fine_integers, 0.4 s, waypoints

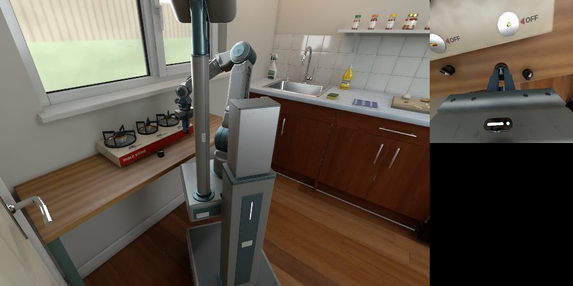R 396 151 99, 1 1 -100, 47 -88 -1, 11. Base. Camera -701 273 605, 85 -23 -48, -26 -97 0
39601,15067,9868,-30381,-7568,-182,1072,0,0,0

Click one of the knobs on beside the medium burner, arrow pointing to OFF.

43361,16079,12381,-31237,1321,-218,0,5,-1,0
